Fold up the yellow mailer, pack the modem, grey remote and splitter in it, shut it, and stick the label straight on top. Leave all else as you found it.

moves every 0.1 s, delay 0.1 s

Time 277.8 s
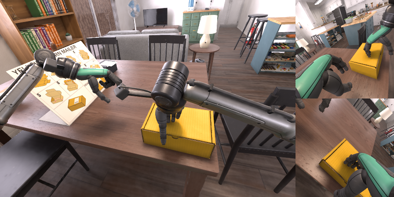C537 R506583317497599485514515598080t515499624i521594626m504594625r487595622l473594607e580553266 L464569345537591482417524449033t515477625i524429625m506429625r490460566l479461559e393564275 E518522

R500502500
hold
Rm500502500
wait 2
R500501500m499502500
R500502500
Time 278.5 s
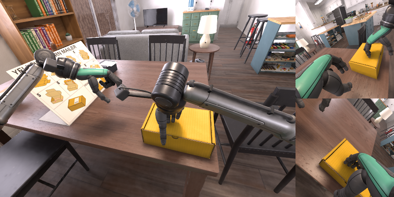C537 R506584317497599485514515598080t515499624i521594626m504594625r487595622l473594607e580554266 L464569345537591482417524449033t515477625i524429625m506429625r490460566l479461559e393564275 E518522

R500503500
Rm500502500
R501502500
hold
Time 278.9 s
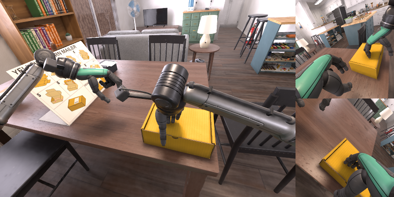C537 R506585317497599485514515598080t515499624i521594626m504594625r487595622l473594607e580554266 L464569345537591482417524449033t515477625i524429625m506429625r490460566l479461559e393564275 E518522

hold
R500502500
Ri499501500
Rm500503501
hold
Ri499501499
R501503500
Ri501500500
